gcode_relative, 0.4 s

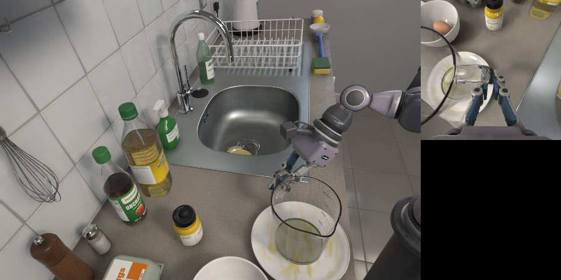R 343 32 1002, 52 37 -77, 52 -85 -5, 9. Camera 330 412 1479, 28 -70 -65, -95 -27 -12

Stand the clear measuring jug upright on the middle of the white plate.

G91 G1 X0.2 Y-0.8 Z-5.8 A0.0 B0.0 C0.0 S0.1
